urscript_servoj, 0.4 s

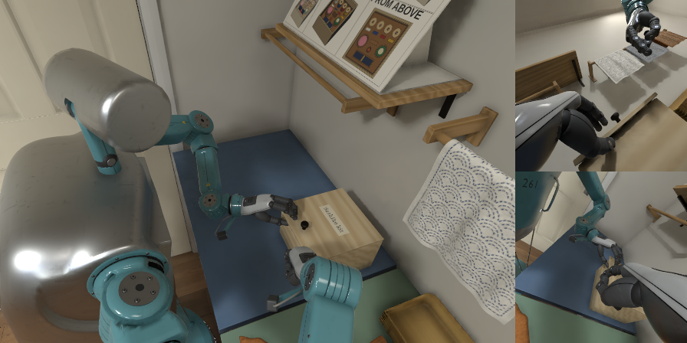R joints 83 83 -61 131 107 -64 -20, 391 -247 193, 0 0 -100, 39 92 0, 0, tips 33 78 94, 29 110 121, 5 40 64. L joints 81 26 -114 121 -48 -74 109, 493 -46 139, 73 -48 -49, -40 27 -87, 23, tips 15 -28 124, 21 -66 125, 4 -66 125. Torso joints 212. Base. Camera 164 -501 807, 33 67 -67, 90 -43 2
servoj([1.4526, 1.4403, -1.0602, 2.2949, 1.8697, -1.1208, -0.3530]) # right
rq_move(255) # right
set_thumb([0.033, 0.078, 0.094]) # right
set_index([0.029, 0.110, 0.121]) # right
set_middle([0.005, 0.040, 0.064]) # right
servoj([1.4196, 0.4520, -1.9836, 2.1060, -0.8360, -1.2889, 1.9096]) # left
rq_move(193) # left
set_thumb([0.015, -0.028, 0.124]) # left
set_index([0.021, -0.066, 0.125]) # left
set_middle([0.004, -0.066, 0.125]) # left
set_torso([0.212])
set_base([0.000, 0.000, 0.0000])

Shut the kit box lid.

servoj([1.4549, 1.4407, -1.0583, 2.2950, 1.8720, -1.1230, -0.3523]) # right
set_thumb([0.033, 0.078, 0.095]) # right
set_middle([0.005, 0.040, 0.065]) # right
servoj([1.4272, 0.4447, -1.9999, 2.0990, -0.8385, -1.2981, 1.9231]) # left
rq_move(194) # left
set_thumb([0.016, -0.028, 0.124]) # left
set_index([0.021, -0.065, 0.125]) # left
set_torso([0.211])
set_base([0.000, 0.000, -0.0003])
